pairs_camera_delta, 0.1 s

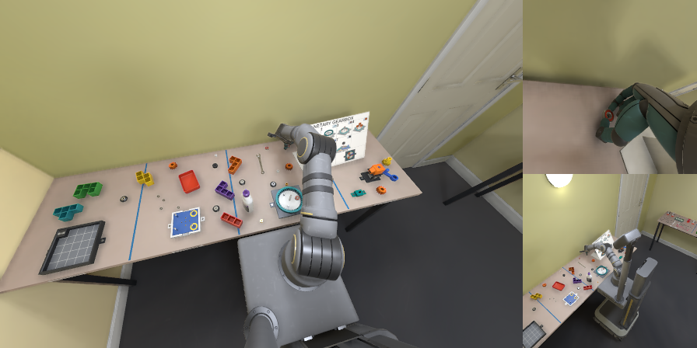R 151 -154 980, -1 57 82, 60 -66 46, 9, tips 15 24 91, 15 53 91, 5 36 57. Base. Camera 716, 0 -57 -82

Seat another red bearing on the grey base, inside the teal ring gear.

position x=+0 y=+0 z=+1 grip=-9 thumb thumb_x=+0 thumb_y=+2 thumb_z=-1 index index_x=+0 index_y=-2 index_z=+0 middle middle_x=+0 middle_y=+1 middle_z=-1 | base forward=+0 left=+0 turn_left=+0.0
